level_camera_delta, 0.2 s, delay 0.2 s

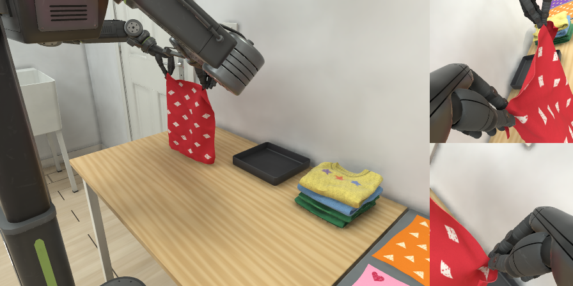R -34 247 995, 3 98 19, 52 -18 83, 0, tips 13 37 105, 17 43 106, 4 38 106, -10 38 103, -23 40 92. L -179 246 1152, 16 97 -18, -98 18 10, 0, tips 14 -37 105, 18 -46 106, 3 -37 104, -11 -38 102, -23 -40 92. Base. Camera 1311, 0 42 91, 100 1 0

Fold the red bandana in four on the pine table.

R485523486500497495500t503527486i499484493m500493496r500501500l500500500 L484522488504489497501t503471485i499518492m502506496r500500500l500499500 B500500500
